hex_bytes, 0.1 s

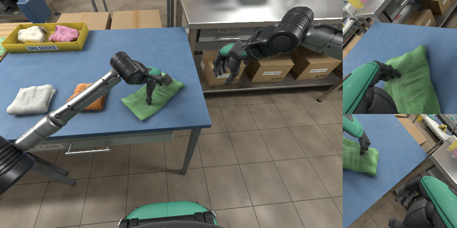R 171 345 387, 0 100 0, -42 0 91, 32, tips 15 23 124, 21 70 125, 4 70 125, -13 70 121, -28 72 109. L -60 447 414, 1 100 2, -32 3 -95, 95, tips 16 8 123, 21 -98 126, 4 -107 126, -13 -107 122, -28 -104 102. Base. Head -5 47. Camera 1265, 1 82 57, 100 -1 0

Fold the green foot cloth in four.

800800800800800800ABF8008008008008008008008008008008008008008008007E58178007FC80474D038800800800800800800800800800800800800800800800800800800800800
